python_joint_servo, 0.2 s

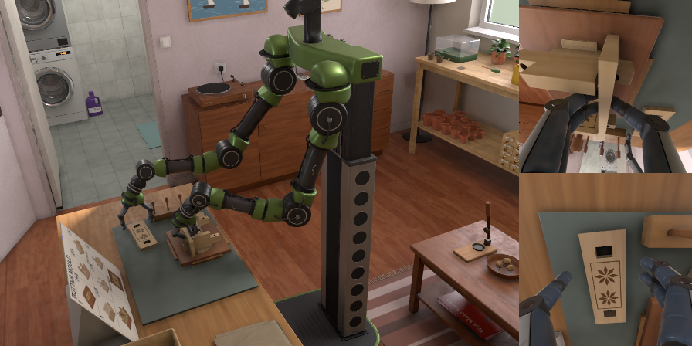R joints 2 32 63 10 -57 165, 728 -227 894, 0 0 -100, -98 -18 0, 97, tips 0 -57 146, 12 57 147, -12 57 147. L joints -19 11 98 4 -68 -148, 560 -10 923, -5 -40 -91, 99 6 -8, 7, tips 0 12 144, 12 -12 146, -12 -12 146. Torso joints 679. Base. Camera 746 1570 1996, -26 -84 -47, -94 32 -5
right.servo_j([0.033, 0.563, 1.106, 0.167, -0.988, 2.885])
right.gripper.move(0.097)
right.move_thumb(0.000, -0.057, 0.146)
right.move_index(0.012, 0.057, 0.147)
right.move_middle(-0.012, 0.057, 0.147)
left.servo_j([-0.333, 0.186, 1.714, 0.064, -1.182, -2.586])
left.gripper.move(0.007)
left.move_thumb(0.000, 0.012, 0.144)
left.move_index(0.012, -0.012, 0.146)
left.move_middle(-0.012, -0.012, 0.146)
torso.move(0.679)
base.move(0.000, 0.000, 0.000)

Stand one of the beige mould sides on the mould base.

left.servo_j([-0.335, 0.176, 1.725, 0.065, -1.184, -2.582])
left.gripper.move(0.000)
left.move_thumb(0.000, -0.013, 0.130)
left.move_index(0.012, 0.010, 0.135)
left.move_middle(-0.012, 0.010, 0.135)
